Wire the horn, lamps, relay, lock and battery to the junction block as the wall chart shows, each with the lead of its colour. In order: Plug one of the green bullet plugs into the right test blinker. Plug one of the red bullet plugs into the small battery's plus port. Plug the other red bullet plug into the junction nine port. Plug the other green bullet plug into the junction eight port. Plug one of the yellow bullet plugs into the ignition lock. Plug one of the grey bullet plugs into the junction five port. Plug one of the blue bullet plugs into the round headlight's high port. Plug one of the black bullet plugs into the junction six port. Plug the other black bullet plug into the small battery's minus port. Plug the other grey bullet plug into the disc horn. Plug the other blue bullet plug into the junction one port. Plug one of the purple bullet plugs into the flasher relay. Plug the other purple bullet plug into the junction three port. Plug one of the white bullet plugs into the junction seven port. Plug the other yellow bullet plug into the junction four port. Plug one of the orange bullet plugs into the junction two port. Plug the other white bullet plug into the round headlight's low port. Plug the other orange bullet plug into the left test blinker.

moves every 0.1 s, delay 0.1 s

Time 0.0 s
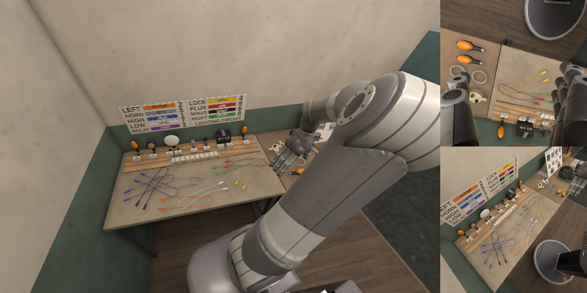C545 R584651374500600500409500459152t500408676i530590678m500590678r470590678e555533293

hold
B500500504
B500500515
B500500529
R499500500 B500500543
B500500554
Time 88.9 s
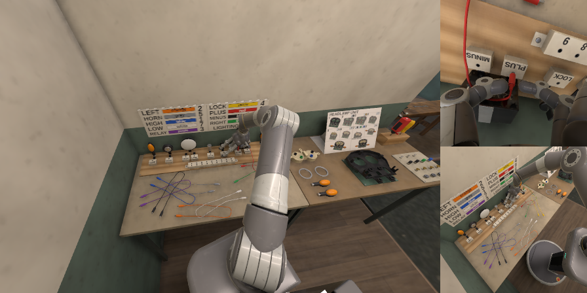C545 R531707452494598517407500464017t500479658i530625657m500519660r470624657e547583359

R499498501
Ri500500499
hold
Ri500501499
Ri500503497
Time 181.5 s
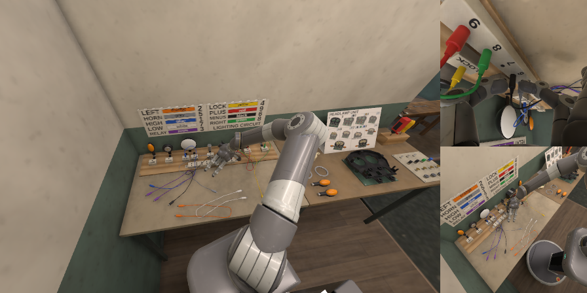C545 R494710428453585524459503409017t500479658i530620660m500519660r470621660e567584350

R512475505499501500500i500501499e512492488
R509467502495506502500m500499500e507485487
R498464491487514506500e500478487
R484469478481520509500e494476489
R473481469478523510500e489479493
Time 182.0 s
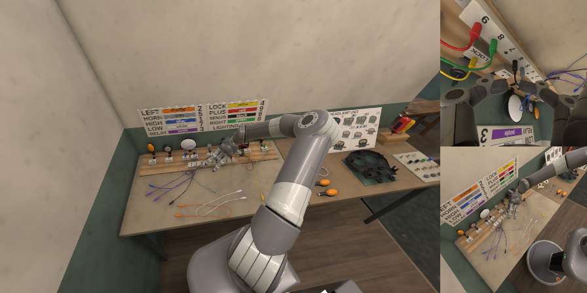C545 R497696427452585521449492414016t500479658i530624657m500519660r470624657e571577344

R467492464476525509500
R465496461476525509500
R465497461476524508500
R466499461474524507500
R466502462474523507500
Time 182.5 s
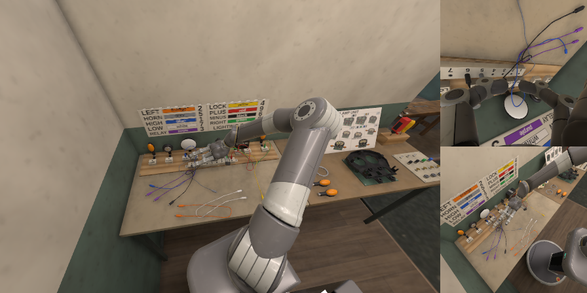C545 R480689407444582509422452460016t500479658i530624657m500518660r470624657e563567342

R465504462474523506500
R466506462474523505500
R466509462473522504500
R466514462473521503500
R467518463474521502500
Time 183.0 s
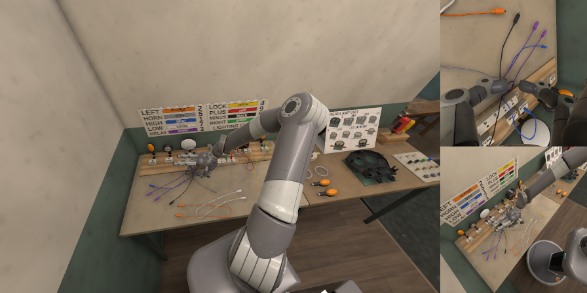C545 R460692385437577495425440526016t500479658i530624657m500518660r470624657e555566345

R468522464474520501500
R468526464475519501500
R471527467477517500500
R476526472480514499500
R482522480485510500500
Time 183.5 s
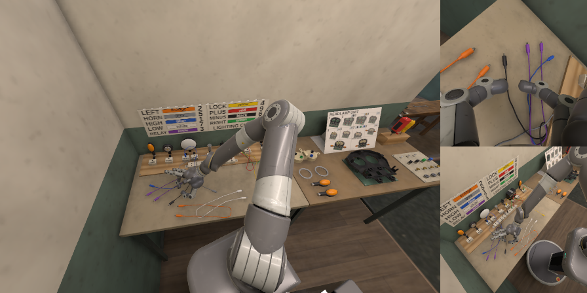C545 R442705365431571484446465577016t500479658i530624657m500518660r470624657e547578356

R489516487491506500500
R495509493496503500500
R498503497e498503502
hold
hold
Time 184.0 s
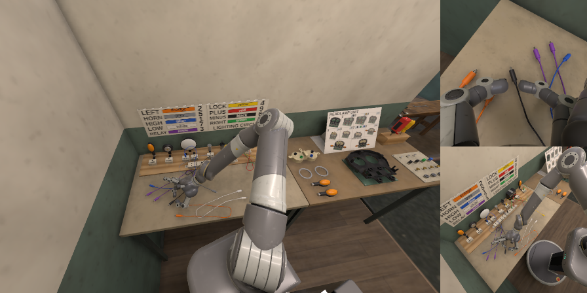C545 R436713358429568480455479587016t500479658i530624657m500518660r470624657e545588361

hold
R494504500
R487508500500501500500
R485512500
R488514499
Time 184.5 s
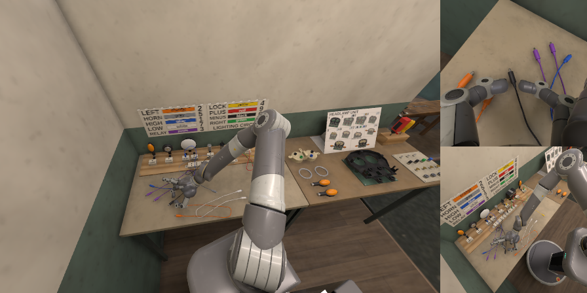C545 R433715358429568480456479587016t500479658i530624657m500518660r470624657e543590363

R493512498
R497508499
R499506499
R500505500t500504500m500495500
Rt500505500
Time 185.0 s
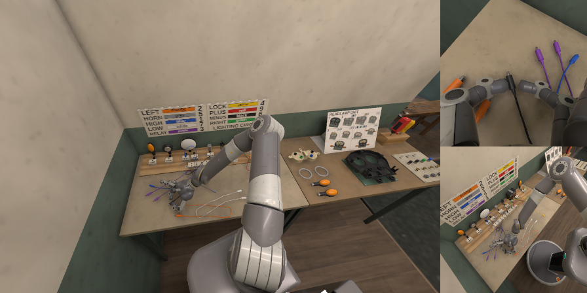C545 R429720357429568480456479587016t500479658i530624657m500518660r470624657e541597365

Rm500494499
Rt500504500m500494499
Rt500504500m500495500
Rt500499500m500499500
Rt500505497i500497503m500491495r500497503
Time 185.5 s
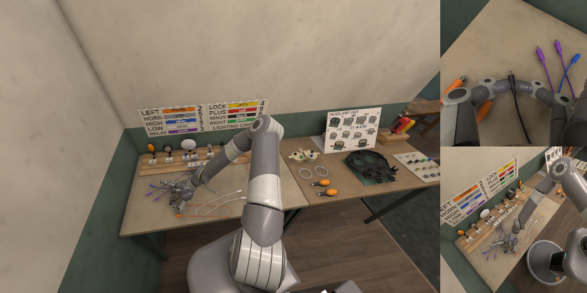C545 R429721357429568480456480588005t500483658i530624657m500512661r470624657e540597366

Rt500510493i500493506m500483488r500493506
Rt500515491m500477483r500493506
R500499501i500492506r500492506
R500496501t500517490i500492506m500476484r500492506
R500489500t500516490i500492506m500478487r500492506
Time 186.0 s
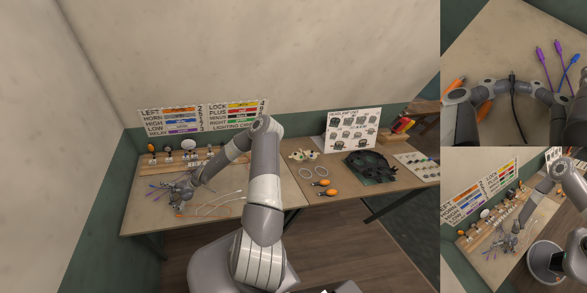C545 R429720358429568480456480587005t500483659i530617663m500511659r470617663e541597365

R500483499t500513492i500492505m500484492r500492505
R500481499t500509494i500492505m500489495r500492505
R500482500i500492505m500490495r500492505
R500486500i500492505r500492505
R500490500i500493504r500492504
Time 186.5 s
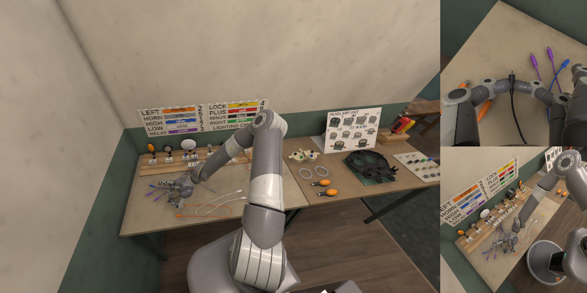C545 R430712357429568481456479587004t500483659i530605671m500510660r470605671e541589363

R500495500i500496502r500495502
hold
Ri500499500r500496501
hold
R501499501i500498501
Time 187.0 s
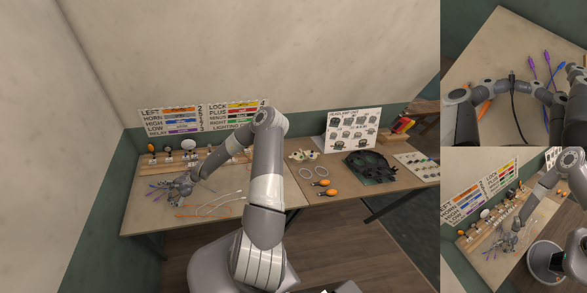C545 R429709357429568481456479587004t500483659i530598675m500510660r470596676e541586362

R505496503501499499500i500497501
R511493505501498497500
R522490510501496496500
R532490515501495495500t500510494i500499500m500488494
R537491518502495495500
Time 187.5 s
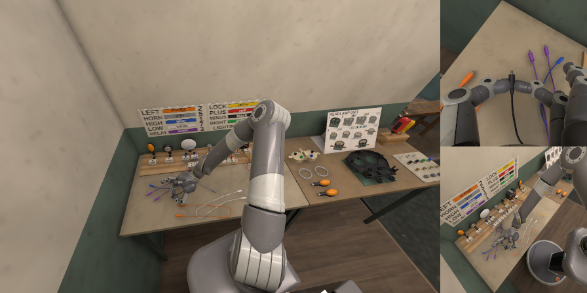C545 R437706361433571479451479585004t500483659i530595676m500511660r470594676e539578359

R539493518502495494500t500512492m500486492r500501500
R540494518502495494500t500513491m500483489
R539495518502495494500t500514490m500481487
R540495519502495494500t500516489m500478486e494485490
R540495519502495494500t500517488m500476484
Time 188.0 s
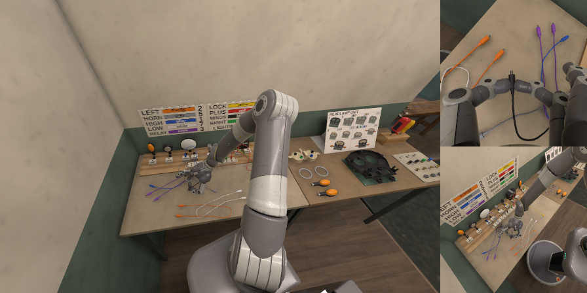C545 R459703371443579477442481579004t500483659i530594676m500511661r470595676e538566351

R540496518502494494500
R540496518503494494500
R540496518503494494500
R540497517503494494500
R540497518504494494500
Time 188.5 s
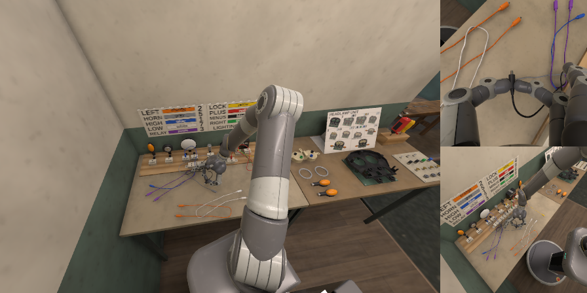C545 R482700381454585476432484572004t500483659i530594676m500511661r470595676e538560347

R540497517505494494500t500516489m500478486r500499501
R540498517505493493500t500516488m500478485
R540498517505493493500t500517488m500477484r500499500
R539498517505493494500
R539498517506493494500
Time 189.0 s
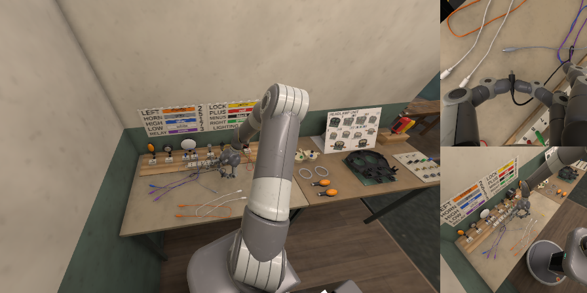C545 R505699390467592479422486561004t500483659i530594676m500511661r470594677e540558344

R540498518507492494500
R539498518507492494500t500516489m500478486
R539498518508492494500t500516488m500478485
R539498519509491494500t500516489i500499500m500478486
R537498520510490494500t500516488m500478485
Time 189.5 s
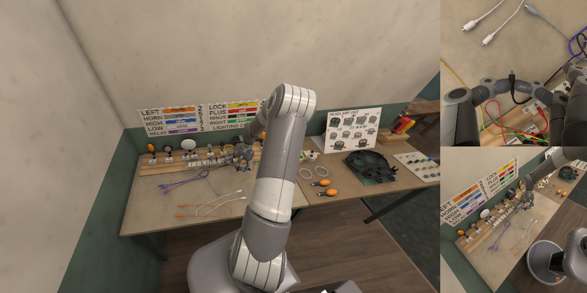C545 R527698401480597488412487546004t500483659i530594676m500511661r470594676e544558342

R536498522511489494500t500517488m500477485
R534497526512488494500i500501500
R531497528514488494500
R525496531516486495500
R519495535517484496500
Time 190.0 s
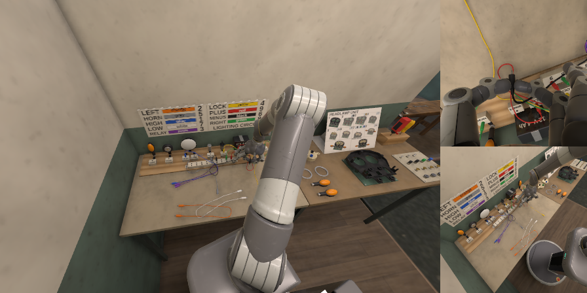C545 R547697415491599508403489522004t500483659i530594676m500511661r470594676e549558341

R511495538519483498500
R503495540521482499500
R498496539521482500500
R494498538521481502500
R495503535521482504500
